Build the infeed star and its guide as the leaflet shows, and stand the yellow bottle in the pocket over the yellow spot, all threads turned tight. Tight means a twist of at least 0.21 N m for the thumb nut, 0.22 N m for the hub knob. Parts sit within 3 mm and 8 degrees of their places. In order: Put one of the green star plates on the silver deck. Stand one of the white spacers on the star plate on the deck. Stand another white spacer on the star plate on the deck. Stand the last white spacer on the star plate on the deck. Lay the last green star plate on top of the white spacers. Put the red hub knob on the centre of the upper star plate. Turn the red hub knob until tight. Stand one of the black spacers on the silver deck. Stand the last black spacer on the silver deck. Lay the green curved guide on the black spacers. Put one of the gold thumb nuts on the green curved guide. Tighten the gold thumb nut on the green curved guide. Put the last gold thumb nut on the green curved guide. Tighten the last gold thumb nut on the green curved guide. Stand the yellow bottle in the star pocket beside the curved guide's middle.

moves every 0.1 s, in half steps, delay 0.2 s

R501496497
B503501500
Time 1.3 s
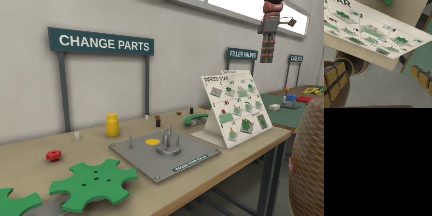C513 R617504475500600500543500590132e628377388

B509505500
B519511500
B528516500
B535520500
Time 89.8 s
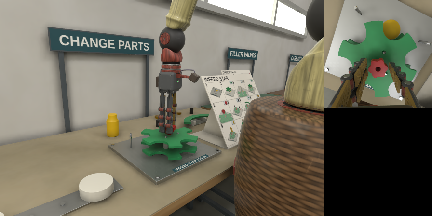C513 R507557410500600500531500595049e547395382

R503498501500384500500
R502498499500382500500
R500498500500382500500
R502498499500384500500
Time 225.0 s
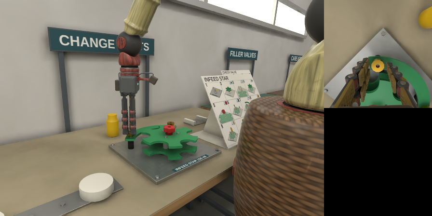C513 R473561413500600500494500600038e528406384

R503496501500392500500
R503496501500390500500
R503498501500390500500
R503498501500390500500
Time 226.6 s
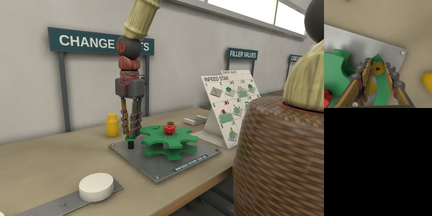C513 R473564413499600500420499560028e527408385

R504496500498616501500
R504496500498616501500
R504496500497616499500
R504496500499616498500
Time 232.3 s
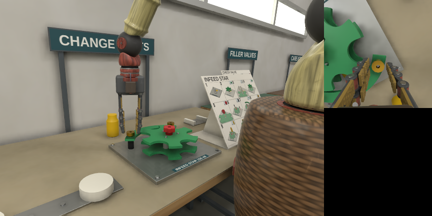C513 R473562413499600500404499474038e528407384

R503496501500610500500
R504496500500616500500
R504496500500618500500
R504496500500618500500
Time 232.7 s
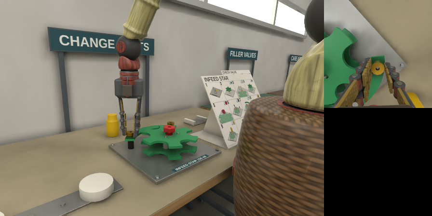C513 R473564413499600500401499512028e527408385

R504496500500618500500
R504496500500616500500
R504496500500616500500
R504496500500618500500
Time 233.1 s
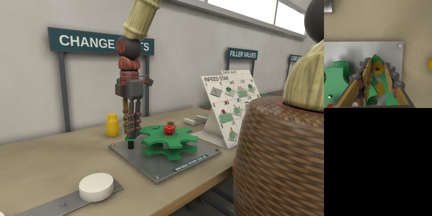C513 R473564413499600500441499581027e527408385

R504496500500618500500
R504496500500618500500
R503496498500618500500
R503496498498618501500
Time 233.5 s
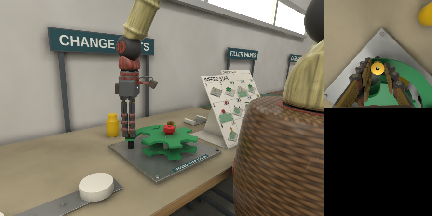C513 R473564413499600500519500598027e527408385

R503496498498616501500
R503496498500616500500
R502496499500618500500
R502496499498618501500
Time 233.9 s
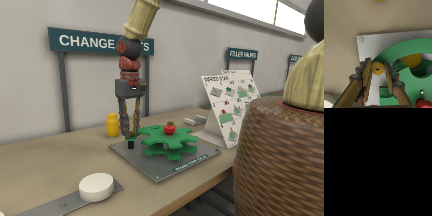C513 R473564413499600500585500553027e527408385

R502496499498618501500
R502496499500616500500
R502496499500616500500
R503496501500616500500
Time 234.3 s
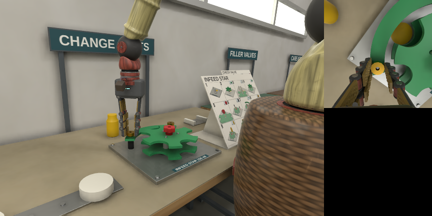C513 R473564413499600500596501473027e527408385

R503496501500616500500
R503496501500616500510
R503496501500616500500
R503496501500608500500
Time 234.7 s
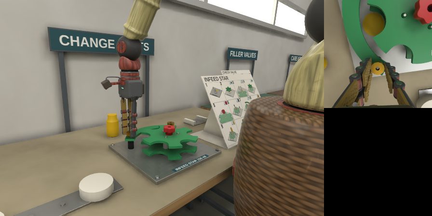C513 R473564412499600500546501411027e527408385

R503496501500570500500
R503496501500528500500
hold
hold
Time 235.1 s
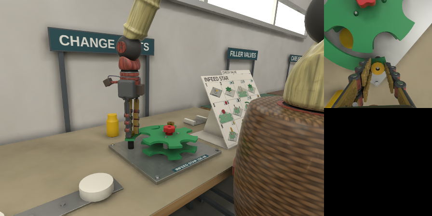C513 R473564412500600500478500402033e527408385

hold
hold
R503486501498502501500
R503476501498496501500
R501478502500458500500
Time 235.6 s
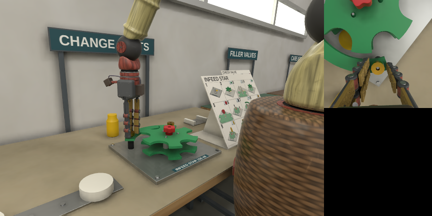C513 R473564412500600500476500403037e527408385

R504490500500414500500
R503498501500392500500
R503498501501388502500
R503498501501386502500
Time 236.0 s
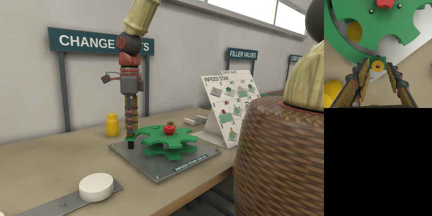C513 R473561412499600500514500401037e528406384

R503496501500386500500
R503496501500388500500
R503496501500388500500
R503498501500388500500
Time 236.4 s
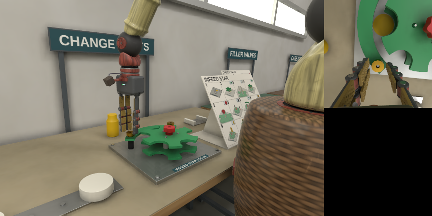C513 R473561413499600500581501441038e528406384

R503496501500386500500
R503496501500386500500
R503496501500388500500
R502498499500388500500
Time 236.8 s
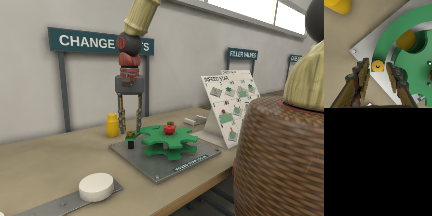C513 R473561413499600500598501518037e528406384

R502498499500388500500
R503498501500386500500
R503496501501386502500
R503496501499388503500
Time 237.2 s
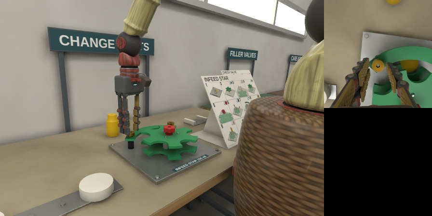C513 R473561412500600500556500583037e528406384

R503496501500388500500
R503498501500388500500
R501498502500386500500
R503498501500386500500
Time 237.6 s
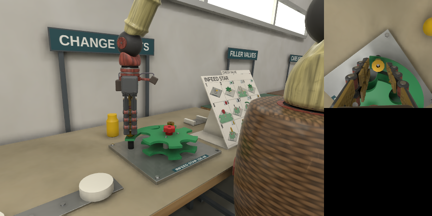C513 R473561413499600500480500598037e529406384

R503496501501386502500
R502496499501388502500
R503496501500388500500
R503496501500388500500
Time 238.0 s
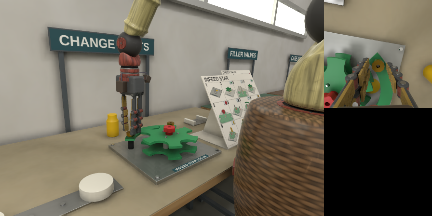C513 R473561413499600500415499553037e528406384

R503498501500392500481
R503508501501416502500
R502518499500452500500
R502514499500518500500
